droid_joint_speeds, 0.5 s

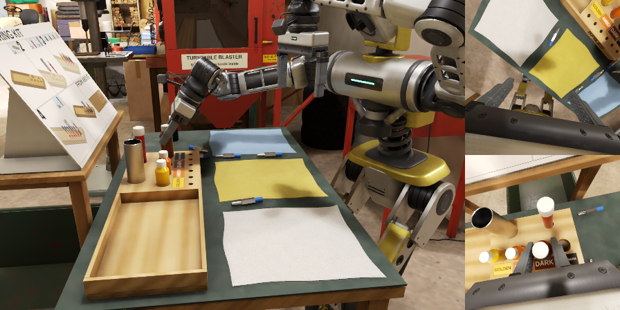R joints 71 45 -58 100 -135 98 -113, 563 -275 116, 52 -24 -82, -42 -91 0, 33. L joints 126 16 -88 95 -54 98 -98, 342 7 275, 0 0 -100, 0 -100 0, 110. Torso joints 306. Base. Camera 937 634 453, -51 -78 -37, -83 55 -1

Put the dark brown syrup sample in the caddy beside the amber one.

[-0.01, -0.05, -0.03, -0.07, -0.03, -0.04, -0.01, 0.79, 0.00, 0.00, 0.00, 0.00, 0.00, 0.00, 0.00, 0.00, 0.000, 0.000, 0.000, 0.000]
